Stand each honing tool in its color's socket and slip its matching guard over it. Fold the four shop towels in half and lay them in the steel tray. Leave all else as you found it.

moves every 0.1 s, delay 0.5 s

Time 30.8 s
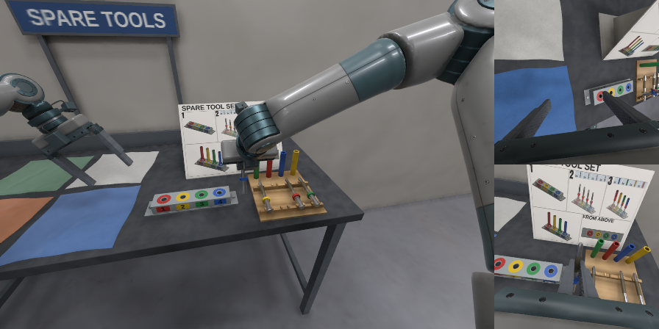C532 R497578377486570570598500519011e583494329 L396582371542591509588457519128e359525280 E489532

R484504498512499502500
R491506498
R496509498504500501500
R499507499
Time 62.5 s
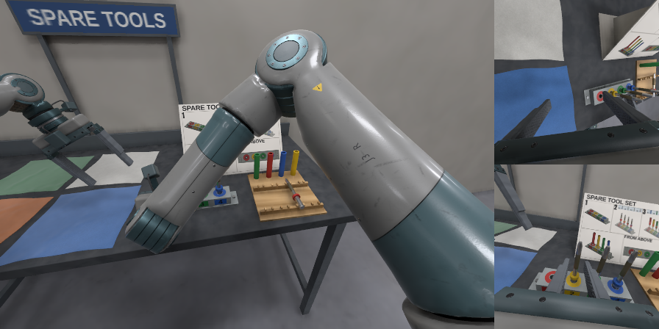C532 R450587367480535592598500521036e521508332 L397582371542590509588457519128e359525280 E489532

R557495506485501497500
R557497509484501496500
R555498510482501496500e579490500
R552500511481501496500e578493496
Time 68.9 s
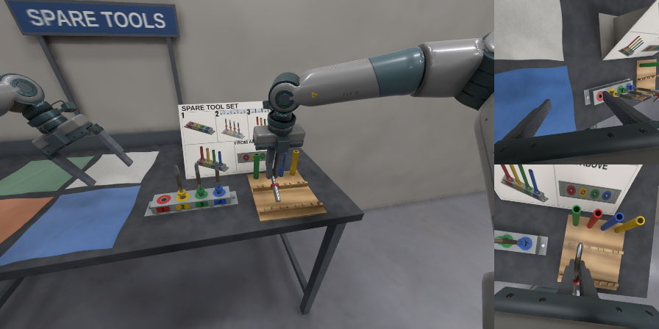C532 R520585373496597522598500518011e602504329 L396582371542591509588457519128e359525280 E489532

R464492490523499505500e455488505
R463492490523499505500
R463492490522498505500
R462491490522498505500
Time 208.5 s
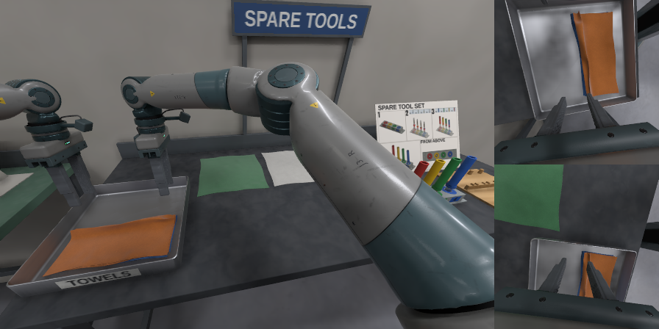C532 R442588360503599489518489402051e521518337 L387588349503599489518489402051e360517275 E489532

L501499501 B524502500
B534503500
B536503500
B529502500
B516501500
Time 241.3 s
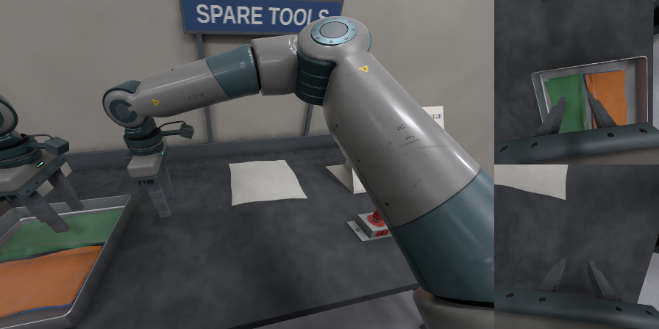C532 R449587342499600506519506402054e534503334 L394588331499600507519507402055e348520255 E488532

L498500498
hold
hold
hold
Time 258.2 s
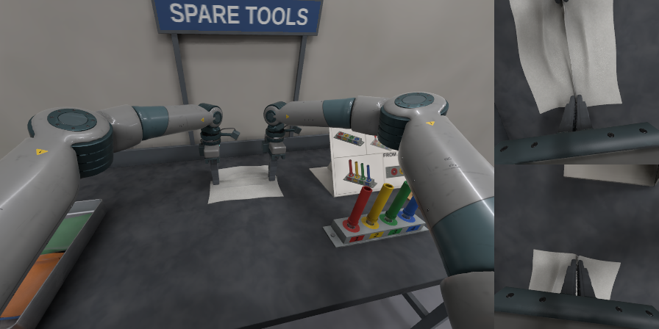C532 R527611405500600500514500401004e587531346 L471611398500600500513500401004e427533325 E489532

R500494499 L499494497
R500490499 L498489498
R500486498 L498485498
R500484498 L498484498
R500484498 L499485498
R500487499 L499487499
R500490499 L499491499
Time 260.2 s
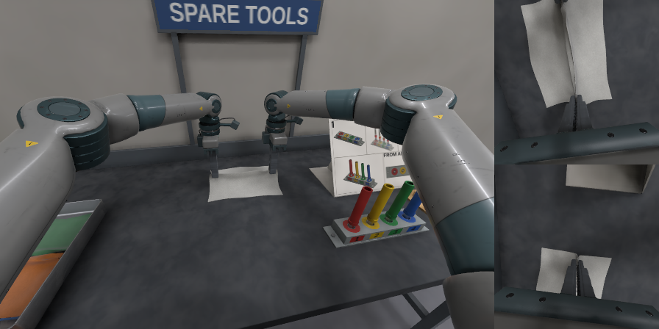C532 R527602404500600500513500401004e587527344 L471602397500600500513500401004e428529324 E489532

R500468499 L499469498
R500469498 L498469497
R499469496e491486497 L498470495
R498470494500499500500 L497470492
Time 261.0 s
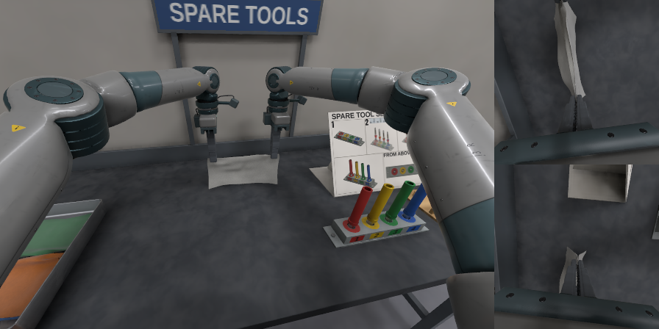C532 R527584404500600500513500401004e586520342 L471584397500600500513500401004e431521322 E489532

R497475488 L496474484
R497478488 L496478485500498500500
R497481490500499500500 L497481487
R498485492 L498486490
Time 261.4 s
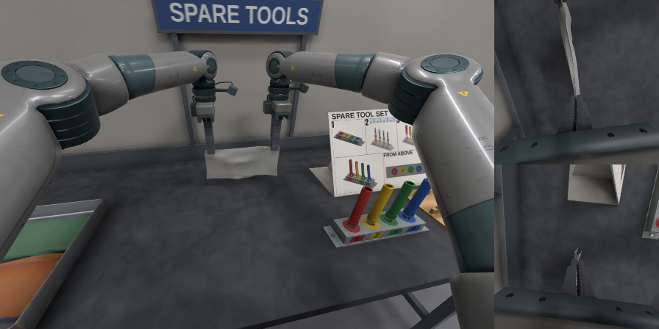C532 R526575402499600499514500401004e585514340 L471574394500600500514500401004e430516319 E489532

R499490495 L498490493
R499494497
R499497498
hold
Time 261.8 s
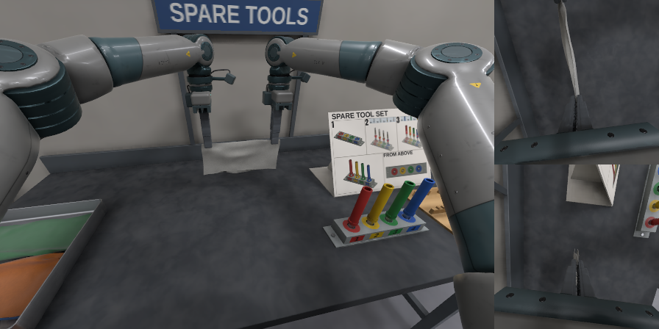C532 R525567398500600500515500401004e585510339 L470566390500600500516500401004e427510316 E489532

hold
hold
hold
hold
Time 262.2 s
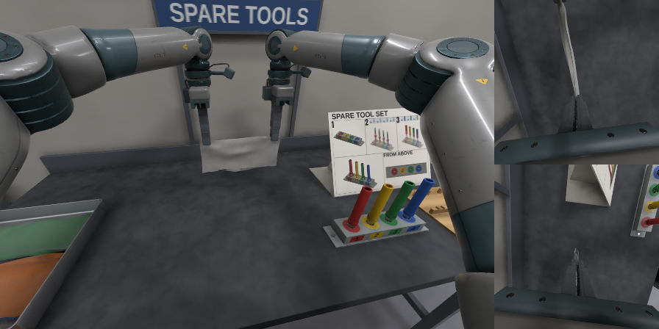C532 R525564397499600499516500401004e585509338 L470563388500600500516500401004e426508315 E489532

hold
hold
B500507500
B499518500
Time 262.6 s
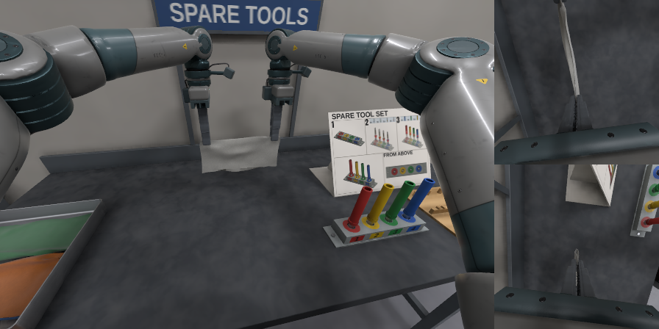C532 R525564397499600499516499401004e585509338 L469563388500600500516500401004e426508315 E489532

B499531499
B498543499
B498553500
B498559500
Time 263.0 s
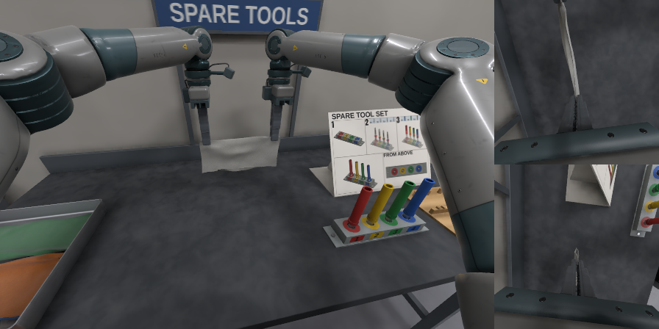C532 R525564397499600499516499401004e585509338 L469563388500600500516500401004e426508315 E489532

B498563499
B498564499
B498562499
B498558500
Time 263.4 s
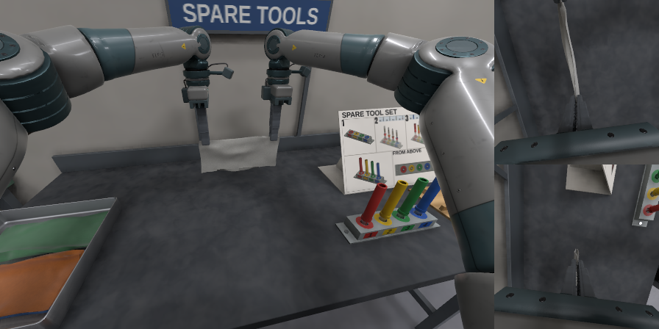C532 R524564397499600499516499401004e587509338 L469563388500600500516500401004e427508315 E488532

B498551500
B498541500
B499530500
B499517500
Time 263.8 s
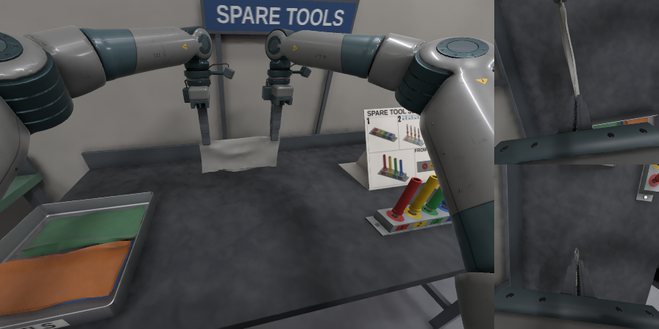C532 R525564397499600499516499401004e588509338 L469563388500600500516500401004e429508316 E489532

hold
hold
hold
hold
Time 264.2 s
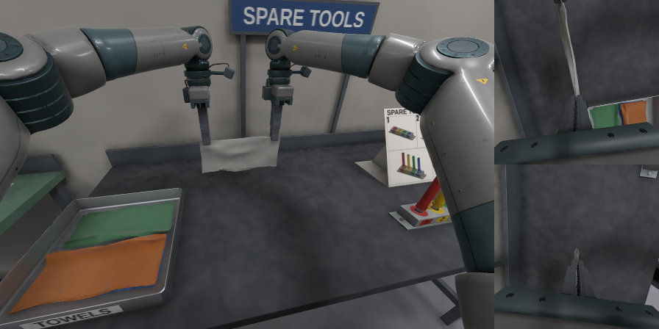C532 R525564397500600499516500401004e588509338 L470563388501600500516500401004e429508316 E489532

hold
hold
hold
hold
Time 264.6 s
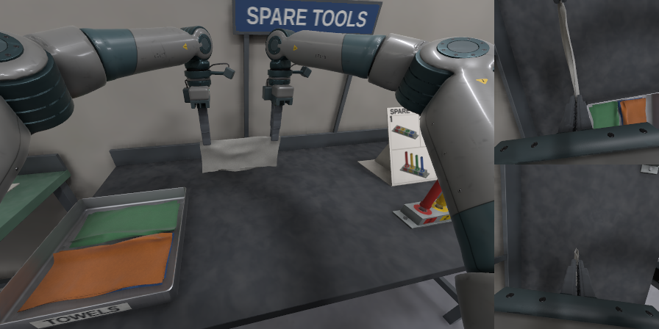C532 R525564397499600499516499401004e585509338 L470563388500600500516500401004e426508315 E489532

hold
R496499497 L495499497
R490499496 L490499496
R481499493 L482499493
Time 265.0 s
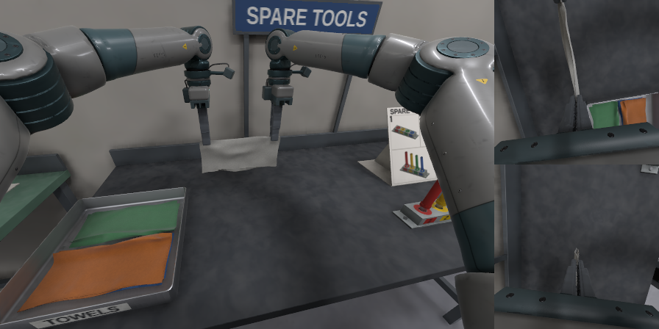C532 R525564397499600499516499401004e585509338 L469563388501600500516500401004e426508315 E489532

R473499491 L473500490
R463499488 L463500487
R456499486500499500500 L455500485500499500500
R450499485 L450499483
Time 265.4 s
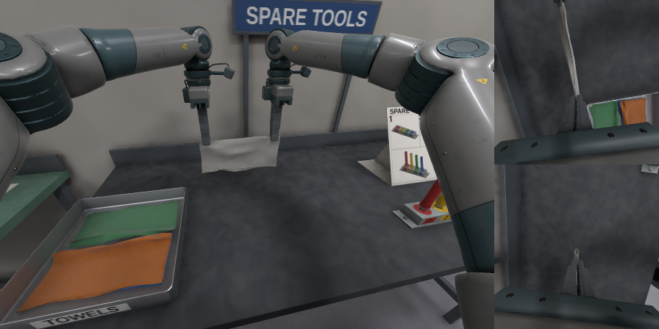C532 R524564397499600499516499401004e585509338 L469563388500600500516500401004e426508315 E489532

R448499484 L448499482
R447499483e457497503 L447499482
R447499483e456497501 L447499482
R447498483500499500500e455497500 L447500482
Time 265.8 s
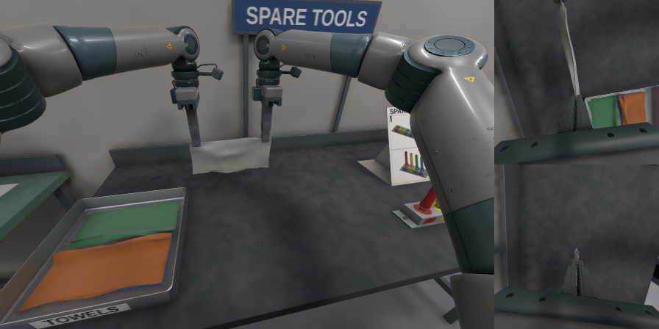C532 R515564394499600499516499401004e580508338 L460564385500600500516500401004e418507313 E489532

R447499484 L447500482500499500500
R447499484 L447500482
R447500483 L447500482
R447499483 L447499483
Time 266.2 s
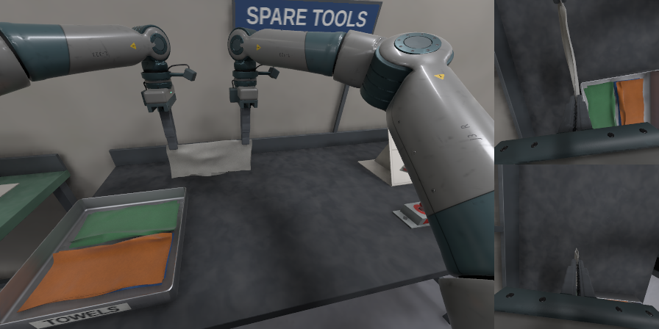C532 R498564389500600499517499401004e569507340 L443564380501600500517500401004e403506306 E489532

R447499483 L447499483
R448499484501499500500 L448499482499499500500
R448499484 L448500482
R448499484 L448500482
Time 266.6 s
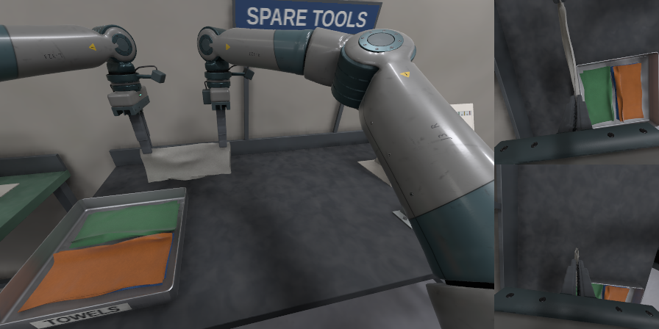C532 R481564384500600499518499402004e554506339 L426564374501600501518500402004e389507299 E489532

R449500484 L449500483500499501500
R454502485500499501500 L453501484e481505482
R460504486 L459504486
R469507489 L468507489
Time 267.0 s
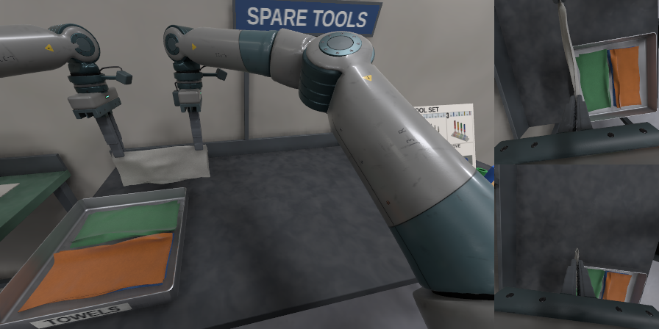C532 R461564379500600499518499402004e534508337 L406564368501600500518500402004e375510289 E489532

R477511492 L477511492
R487516495 L486515494
R494519497 L494519497
R499521498 L499520498
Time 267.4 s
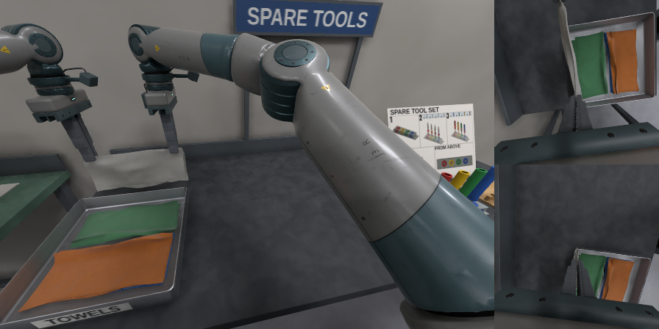C532 R446564375500600499519499402004e522510333 L391565364501600500519500402004e369511283 E489532

R501521498501500500500e502507504 L501521498
R502521497 L501521498501500501500
R502520496502500501500 L502520496502500501500
R503518495503500501500 L502518495503500501500
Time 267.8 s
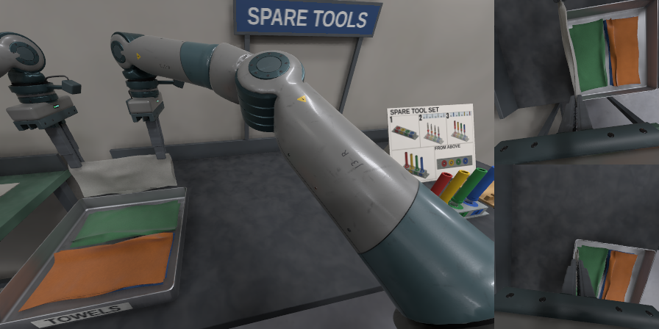C532 R438569372500600499519499402004e512514331 L384569361501600500519500402004e365514279 E489532

R503516493504500501500 L503516493504500501500
R503514490505500501500 L503514490505500501500
R503512488506500501500 L504512488506500501500
R504511486506500502500 L503510486506500501500
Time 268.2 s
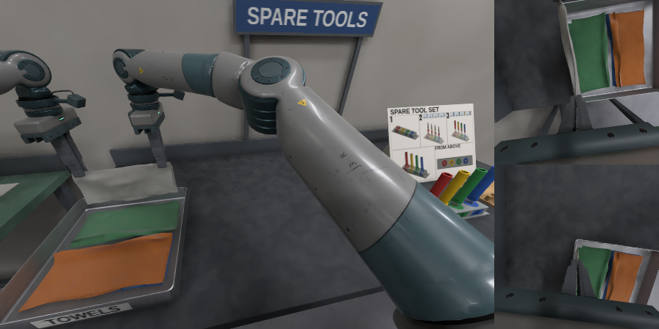C532 R438576372500600500519500402004e514515332 L383577361500600500519500402004e362517278 E489532

R505509485506500502500 L504509485506500501500
R505509484506500502500 L504509484506500501500
R504509484506500501500 L505509484506500501500
R504510484505500501500 L504510484506500501500
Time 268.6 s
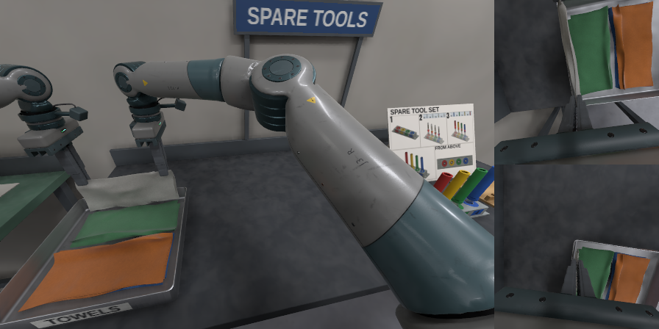C532 R438582370499600505519505402004e518515334 L384582359499600505519505402004e359519275 E489532

R504511484505500501500 L504511485505500501500
R504511485504500501500 L504511485504500501500
R504512485504500501500 L504512485504500501500
R504512486504500501500 L504512485504500500500
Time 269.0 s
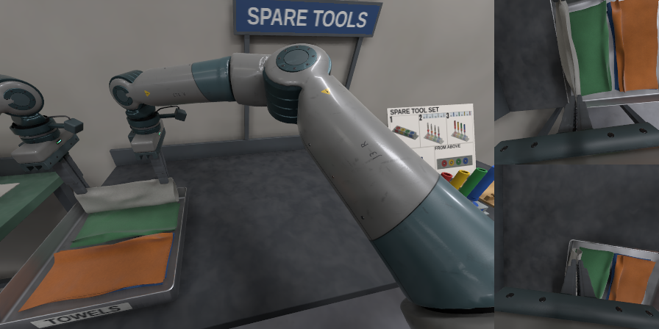C532 R439585365497599512519512403004e523511335 L385586354498599512519512403004e354522268 E489532

R504512485504500501500 L504512485505500500500e491507483
R504512485504500501500 L504512485504500501500
R504512485505500501500 L504511485504500501500
R504512485505500501500e497494495 L504511485504500501500
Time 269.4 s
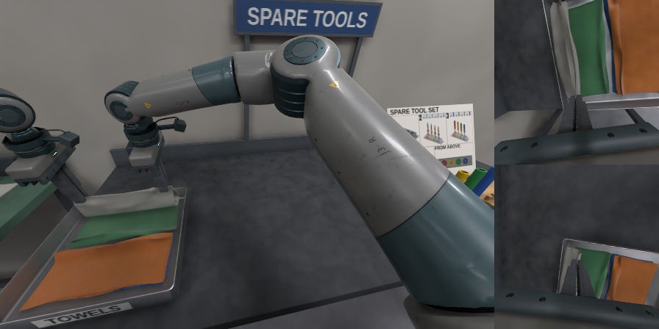C532 R440589360496598518519518403004e526509335 L386590349496598518519518403004e350524262 E489532

R504512485504500501500e496494495 L504511485505500500500
R504511485504500501500 L504511485505500500500
R504511485504500501500 L504511485504500500500
R504510486 L504511486503500501500
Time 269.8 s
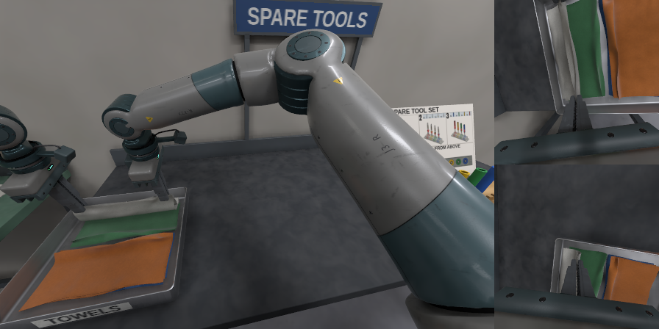C532 R441594356495597522519523404004e527507334 L387594345496597523519523405004e347527257 E489532

R504510486503500501500 L504510486503500501500
R504510486 L504510486
R504509486503500500500 L504509486502500500500
R503508487 L503508488502500500500
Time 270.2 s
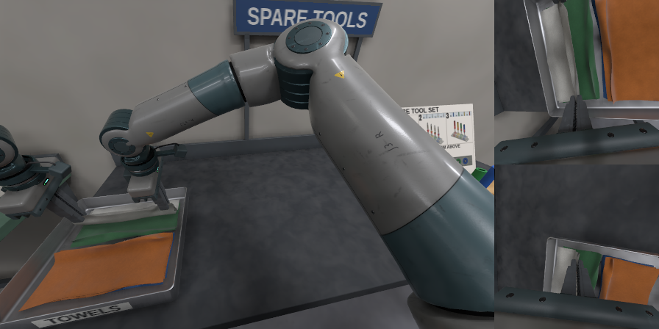C532 R442598351494596528518528406004e527505333 L387599340495596528519529406004e344530251 E489532

R503506489502500500500 L503506489
R503504492 L502504492
R503503495 L502502495501500501500
hold
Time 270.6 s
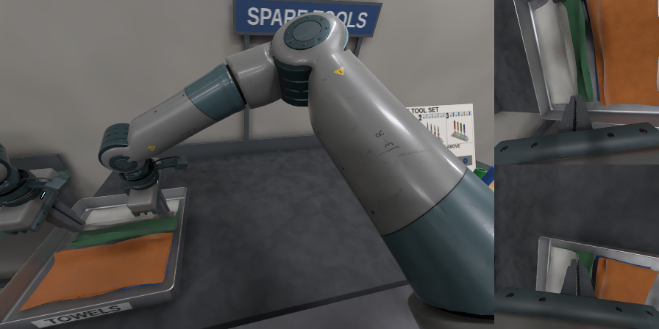C532 R443602347493595531518531407004e526503331 L388602336494595531519532407004e342533247 E489532

hold
R501499499
L501499499
hold
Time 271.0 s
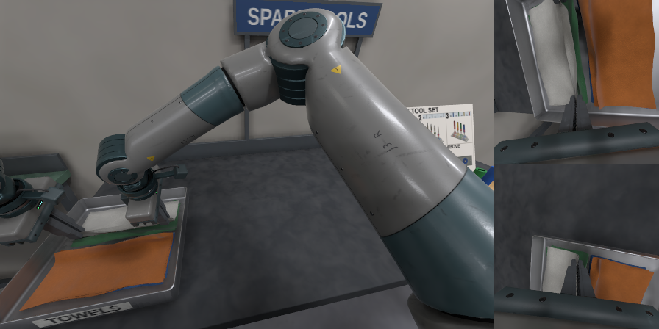C532 R443604344493594533518533407004e524502330 L389605333494594533519533408004e341535244 E489532

hold
hold
hold
R503499499 L502499500
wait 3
L501498499
hold
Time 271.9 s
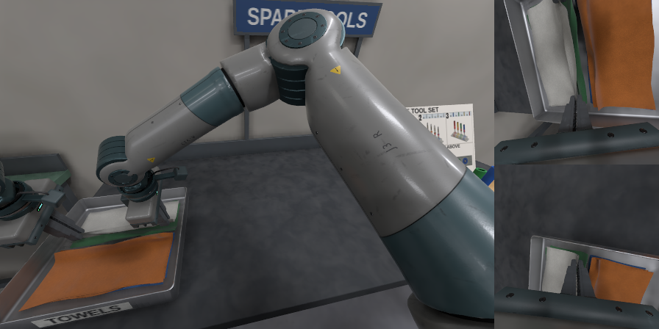C532 R443604343493594533518533407004e524502330 L389605332494594533518534408004e341536244 E489532

hold
R501499499501500500496 L501498499500500500496
R501498499501500500507 L501498498500500500507
R502498498 L501498497
R502497497500500500509 L502497497501500500509
R502497496 L502497496
R502496495500500500504 L502496496500500500504
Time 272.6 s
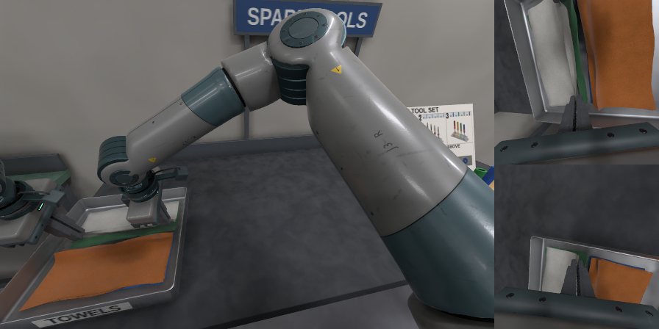C532 R444604343493594533518533407004e524502330 L389605332494594533518534408004e341536244 E489532

R502495494 L502495494
R502494493500500500503 L503494493500500500503
R503493491 L503493491
R503492490500500500505 L503492489500500500505
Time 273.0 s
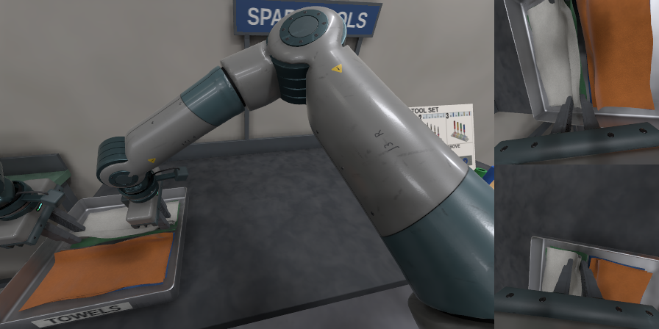C532 R444604343493594533518534408019e524502330 L389605332494594533518534408019e341536244 E489532

R503490489499500500500 L503490489499500500500
R503488489498500500512 L503488490497500500512
R503485491495500500500 L503484491495500499500
R503482493493500499521 L503481493493500499521e504486505
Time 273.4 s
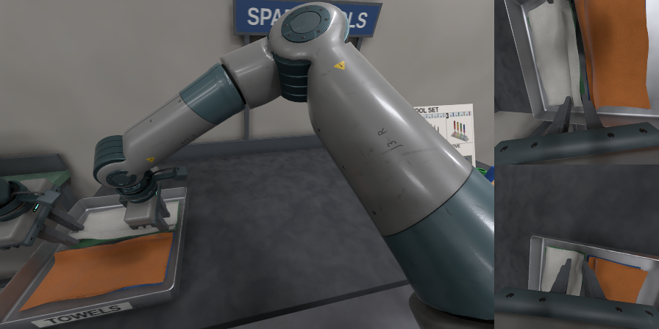C532 R444603341493594533518534408026e524501329 L390604331494594533518534408026e340536242 E489532

R504478494490500498500 L504477494491500498500
R506475494489500498527 L506475495489500498527
R509473495488500498500 L508473495488500498500
R511472495488500498526 L510471495487500498526
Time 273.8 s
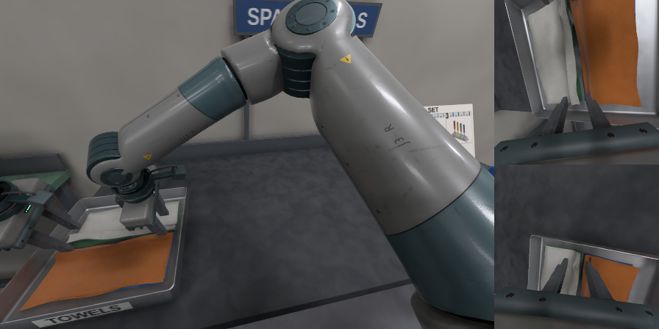C532 R445600338493594532518533407043e525499328 L390601327494594533519533408043e340536240 E489532

R512471495488500498500 L512470495488500498500
R512472495488500498510e511501505 L512471495488500498510
R510477496490500498500 L510476496490500498500
R508483497493500498500 L508482497493500499500
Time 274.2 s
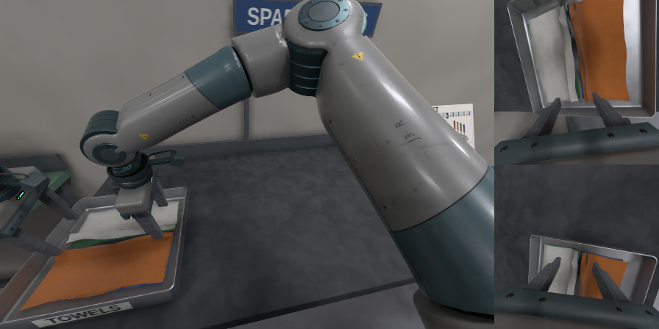C532 R446592336495598521519522404091e531499331 L392593325497597522519522404092e343529244 E489532

R505490498 L505489498
hold
L501497499499500500500
L501499499
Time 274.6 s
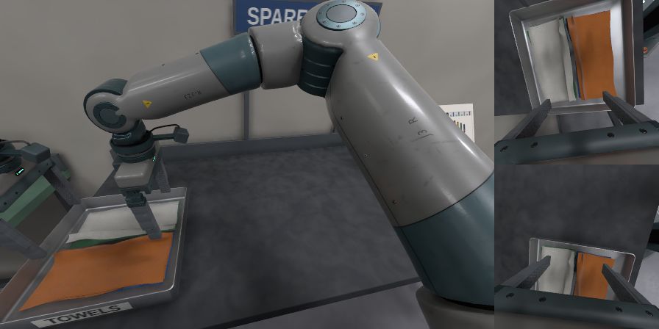C532 R449584335497600509519510402128e535499332 L394585324499599510520510402128e345524249 E489532

R501499499
hold
hold
R504497498 L503497498
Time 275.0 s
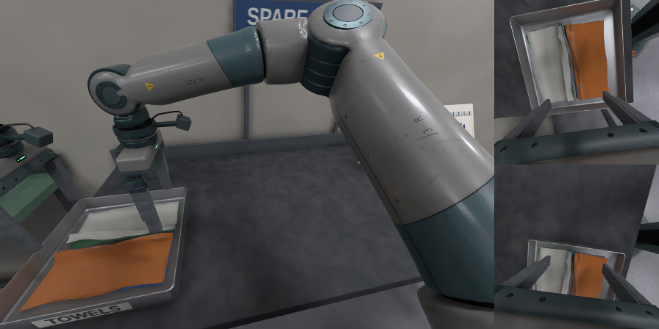C532 R451580334499600503519503402128e536499332 L396581323500600504520504402128e347521252 E489532

R509495497 L505495496
R517492496499500500500 L508491493
R524488495 L512488490500501500500
R534484493 L516484486
R541479492499501500500 L519480484499501500500e506486499
